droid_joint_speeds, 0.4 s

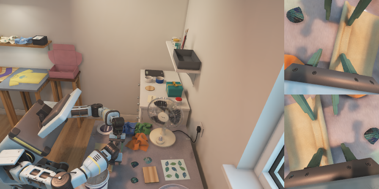R joints 140 25 -91 77 -70 78 -38, 634 -68 25, 0 35 -94, 100 -1 0, 60. L joints 130 21 -74 75 -83 88 -35, 634 48 25, 0 -35 -94, -100 1 0, 60. Torso joints 165. Base. Camera 786 -988 1129, 0 86 -52, 100 3 6

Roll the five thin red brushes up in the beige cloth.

[-0.01, 0.01, 0.00, 0.01, 0.00, -0.01, 0.00, 0.46, -0.01, 0.00, 0.00, 0.00, 0.00, -0.01, 0.00, 0.45, 0.000, 0.000, 0.000, 0.000]
